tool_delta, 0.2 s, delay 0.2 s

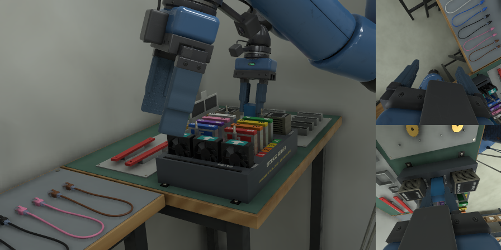R 144 242 911, -15 96 -23, 84 0 -55, 31. L -39 116 440, -33 94 -9, -29 0 96, 94. Base. Camera 352, -2 29 96, 100 7 0

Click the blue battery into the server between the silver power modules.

R507500524500500500469 L500500500 B500500500
